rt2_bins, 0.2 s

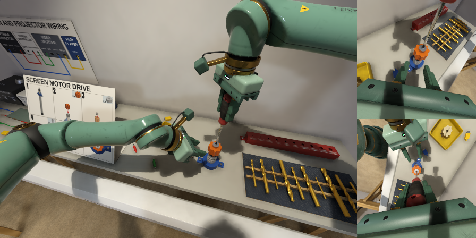R 452 -83 272, -1 0 -100, 90 43 -1, 32. L 428 -24 125, 34 -63 -69, -88 -47 0, 38. Base. Camera 145 10 525, 72 9 -69, 12 -99 0

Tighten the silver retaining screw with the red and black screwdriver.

0 128 128 129 128 128 55 255 128 128 128 128 128 128 168 128 128 128
